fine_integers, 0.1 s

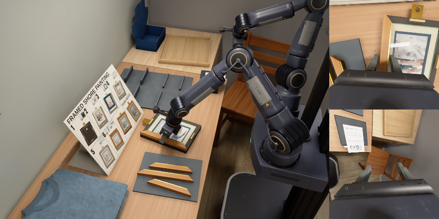R 355 -396 277, 15 -57 -81, 21 -78 58, 76. L 563 161 42, 31 -5 -95, -15 -99 0, 34. Base. Camera 256 1134 1080, 23 -73 -65, -95 -31 1
35497,-39573,27733,24976,3332,1024,7594,56267,16106,4182,30721,-2242,4875,3401,0,0,0

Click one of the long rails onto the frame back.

35516,-39594,27691,24974,3330,1022,7594,56176,16062,4179,30773,-2242,4809,3943,-2,-2,1
